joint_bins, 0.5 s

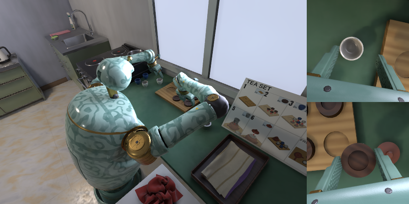R joints 126 21 -105 102 -120 87 -131, 586 -50 866, 34 4 -94, 13 -99 1, 58. L joints 114 56 -89 90 110 -93 63, 658 347 873, 35 -2 -94, 1 -100 2, 66. Torso joints 149. Base. Camera 13 -567 1519, 40 66 -64, 80 -59 -12

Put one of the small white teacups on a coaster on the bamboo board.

113 96 127 86 131 115 112 111 124 128 128 124 125 132 124 152 128 128 128 128
